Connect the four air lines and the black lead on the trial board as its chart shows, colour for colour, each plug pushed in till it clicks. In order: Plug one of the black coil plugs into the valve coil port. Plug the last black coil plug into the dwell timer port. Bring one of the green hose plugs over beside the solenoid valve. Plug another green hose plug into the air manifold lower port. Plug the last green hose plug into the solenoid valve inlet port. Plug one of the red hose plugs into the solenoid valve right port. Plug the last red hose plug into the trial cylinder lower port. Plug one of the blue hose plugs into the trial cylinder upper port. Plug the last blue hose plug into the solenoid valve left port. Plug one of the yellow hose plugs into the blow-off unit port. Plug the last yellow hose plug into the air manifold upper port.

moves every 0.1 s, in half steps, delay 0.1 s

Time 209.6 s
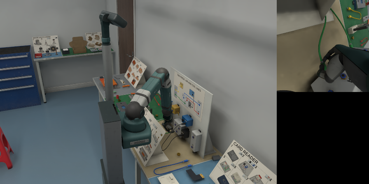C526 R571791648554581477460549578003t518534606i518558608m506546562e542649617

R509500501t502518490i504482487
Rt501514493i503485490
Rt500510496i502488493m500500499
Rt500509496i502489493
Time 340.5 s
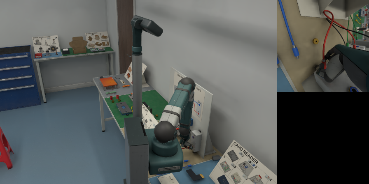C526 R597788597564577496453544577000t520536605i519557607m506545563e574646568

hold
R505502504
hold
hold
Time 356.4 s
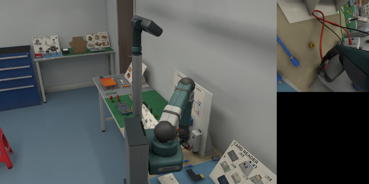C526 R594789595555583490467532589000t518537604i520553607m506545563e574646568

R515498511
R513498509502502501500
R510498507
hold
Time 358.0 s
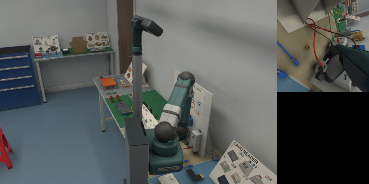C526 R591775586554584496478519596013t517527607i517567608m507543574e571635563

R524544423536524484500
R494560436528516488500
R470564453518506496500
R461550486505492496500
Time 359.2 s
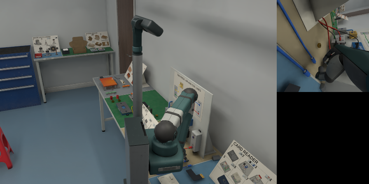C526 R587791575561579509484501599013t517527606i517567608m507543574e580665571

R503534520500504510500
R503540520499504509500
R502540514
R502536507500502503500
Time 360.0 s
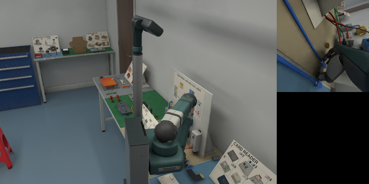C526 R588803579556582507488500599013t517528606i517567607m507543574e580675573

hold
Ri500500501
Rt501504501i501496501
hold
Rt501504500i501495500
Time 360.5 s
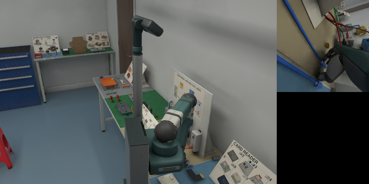C526 R588803579556582507488499599011t517529606i518566607m507543574e580675573

R500506497t501503500i501495500
Ri500495500
Rt500498500
Rt501497500i500501501
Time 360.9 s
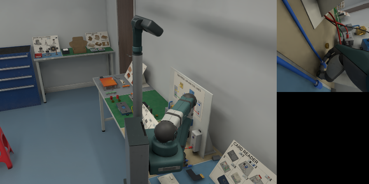C526 R588803579556582507488499599005t517532606i518561607m507543574e580675573

Rt501503498i500497498m500500499
Rt502510496i502491496m500500497
Rt502514494i502488494
Rm500500497
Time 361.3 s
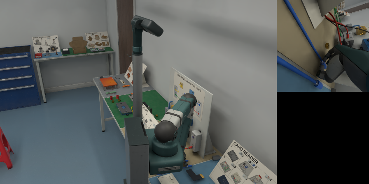C526 R588804579556582507488500599003t518534605i518560606m507543572e580675573

Ri502488494m500500497
Rm500500497
Rm500500497
Rm500500497
hold
Rm500500497
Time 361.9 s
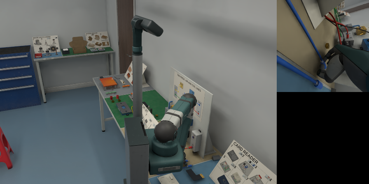C526 R588803579556582507488500599003t518534605i518560606m507543566e580675573

hold
hold
R501494498t501512494i503486493m500501498
R500480497498498499500
R496462499495494496500
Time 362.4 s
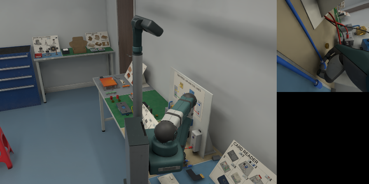C526 R588802579556582507487500599003t518534605i518559607m507544563e580673573

R491450499491490496500t500508497i502490496m500501499
R483442500486484495500t500505498i501493497
R478442499483478493500
R483458500486480492500t500506497i501492495
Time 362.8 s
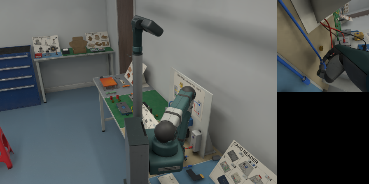C526 R584790579559580506476510597003t518534606i518559608m507545562e575658572

R493480500492490497500t500505498i501493496
hold
hold
hold
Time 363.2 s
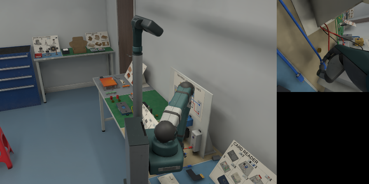C526 R583787579560580506472514595003t518534606i518559608m507545562e574654571

hold
R513490499496496495500t500508496i502490494
R524476500490492490500t500509496
R536462502485486487500t500510496i502489494
R542450506482482484500
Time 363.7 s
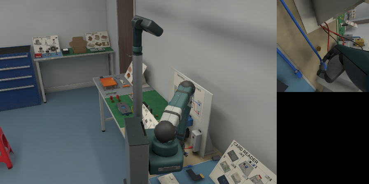C526 R587784579564577505469520593003t517534606i518559608m507545562e575648568

R537440517479482487500
R523436529482484494500t501511495i503487492
R498444543489492505500t501513494i503485491
R476456557495500514500i503486491
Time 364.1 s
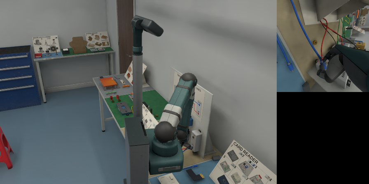C526 R593771584569573504460534585003t517534606i519559608m507545562e571631560

R473468564494504518500t501510496i501489493
R479476566494506518500
R489486556495508514500i502489493
R497494542496506509500
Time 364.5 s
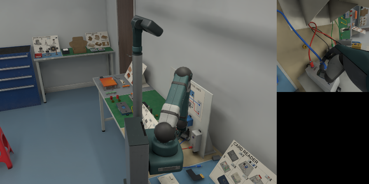C526 R588765597560580498458532585003t517534606i521558608m507545562e564625558

R498498523
hold
hold
hold
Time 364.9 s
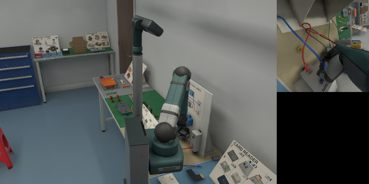C526 R588765601557582496459533585003t517534606i518558608m507545562e564625559

R505500494495504504500
R511502485490508507500
R517502480487510508500
R521502478486512509500
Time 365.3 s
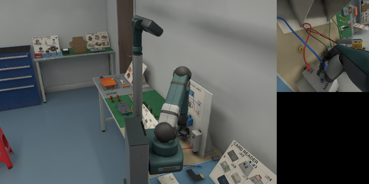C526 R590765598554583490461535585003t518534606i518558608m507545562e565625558

R521500485490510507500
R518500493494506505500
R510500497496504502500
hold
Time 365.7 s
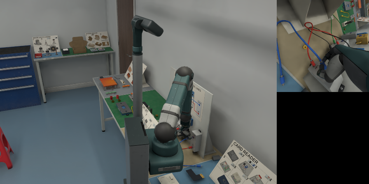C526 R593766595550585481465540585003t518534606i518558608m507545562e567625557

hold
R504500501
R506500502
R506500502
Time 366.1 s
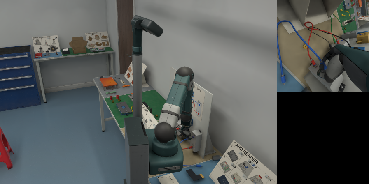C526 R594766595549585481465540585003t518534606i518558608m507545562e567625557

R504500501
R504498501500502500500
R506500502
R506500505
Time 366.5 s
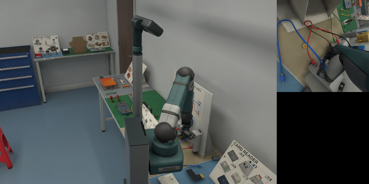C526 R595765596549585480466540585003t518534606i518558608m507545562e568625557

R506500505t500511495i503488492
Rt500513493i503486490
Rt500515492i502484489
Rt500518490i500484488
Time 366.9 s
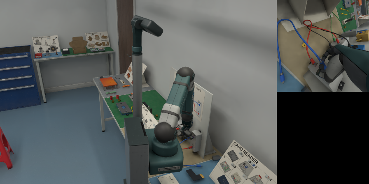C526 R596765596549585480466540585003t519534606i522557607m507545562e568626556

Rt501520489i502481486
Rt502522488i504479485
hold
Ri505479484
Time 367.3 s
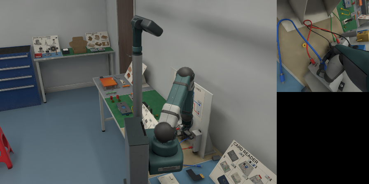C526 R595766596549585480466540585002t519535606i519558608m507545562e568626557

R505498504
R508498503500502500500
R509496504
R509496504
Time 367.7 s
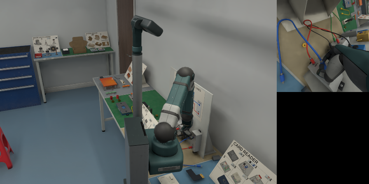C526 R596766596549585480466540585002t519535606i518558608m507545562e568626557

hold
R509498504
hold
hold
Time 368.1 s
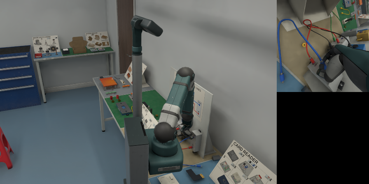C526 R596766596549585479466540585002t519535606i518558608m507545562e569626557

hold
Rt500520488
hold
R509496504
R512496504502502501500
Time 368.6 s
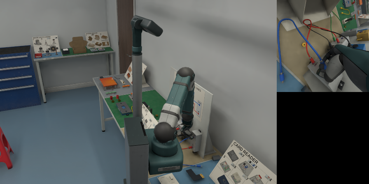C526 R596766596549585479466540585002t519535606i518558608m507545562e569626557

R514496505
R515498506503502500500
R516498509t502521486i505480486
R517496510
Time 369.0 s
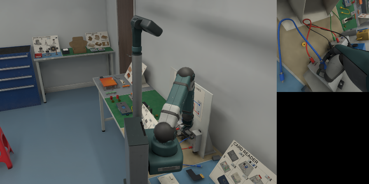C526 R597766596549585479467540585002t519535606i519558608m507545562e569626557

R517496510502504501500
R517496510
hold
hold
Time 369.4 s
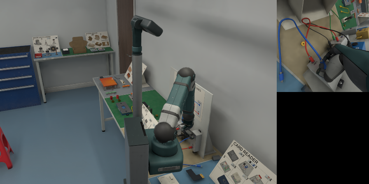C526 R598766597549585478468540586001t520536605i518559608m507545562e570626556

hold
R508498506
R506498502
R504498501500500500500
R503498500
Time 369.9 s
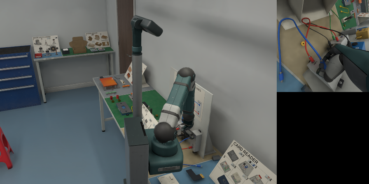C526 R598765597549585479468540586001t520536605i518559608m507545562e569626556

hold
hold
R503500500t500515492i503484491
R500500500t500504498i501495498
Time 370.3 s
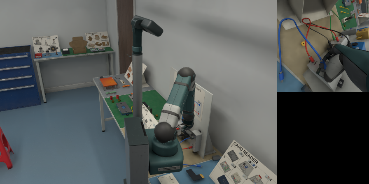C526 R598765597549585479467540585001t520536605i518559608m507545562e569626556

Rt500499500i500501500
R500498500t500497500i499503500
R485478504502500501500t500495500i499506499m500500501
R469456502502502504500t499492500i499507499m500499505
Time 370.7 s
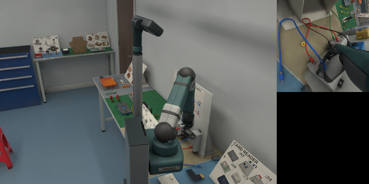C526 R597764597548585479467540586006t520533606i518562608m507545562e568625556

R466438482501506506500t498494501m500499506
R476428462499508504500t498497501i500502500m500500506
R496434438496512505500m500500506
R516448420495516504500m500500505
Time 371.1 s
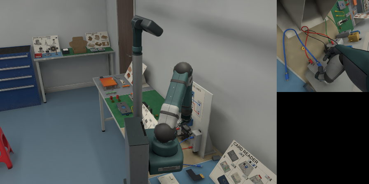C526 R591751592545586478470538587014t518527607i517567607m507544569e563616548

R529476412498522503500m500499504
R536506410499526502500
R542538419502528501500
R547564433506528499500
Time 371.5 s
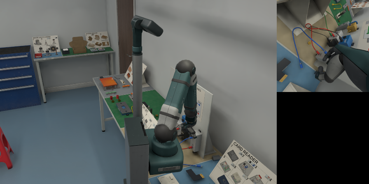C526 R598750572538587469487538591013t518527607i518567608m507543574e566610537

R543582445511528495500m500500501
R536592454516526492500
R524596468522524487500
R514600478529522484500
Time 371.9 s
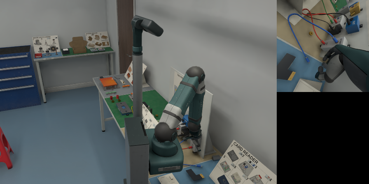C526 R605769562537589471507528596013t518527607i518567608m507543574e583625546

R503596492535520479500
R500586503538514478500
R509568514527508483500
R519550521514502488500
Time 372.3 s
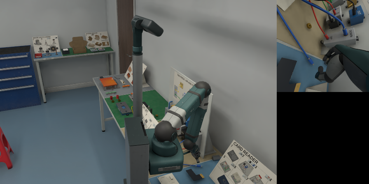C526 R606787563546588487521504598013t518527607i518567608m507543574e594652556

R514528518
R504510508502498497500
hold
R498500499
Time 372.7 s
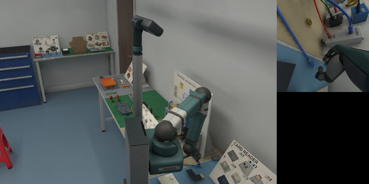C526 R608790566549587490520500598013t518527607i518567608m507543574e595657557

R498502499
R500512500
R499524502
R499536504501498498500
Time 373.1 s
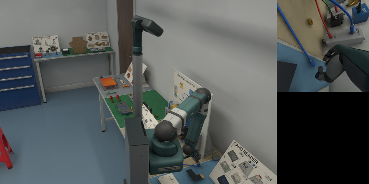C526 R608793566548587490520500598013t518527607i518567608m507543574e596660558

R498540503
R499538502
R498534499
R500526500
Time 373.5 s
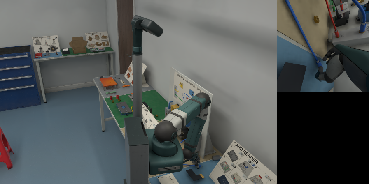C526 R608800566549587491519500598013t518527607i518567608m507543574e597667559

R499516502
R497508500
hold
R500502500
hold
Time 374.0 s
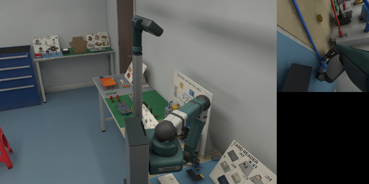C526 R608803566549587491519500598013t517527606i518567607m507543574e597671559

Rt500505500i500495501
hold
R501504498
Ri501495500
Rt500501500
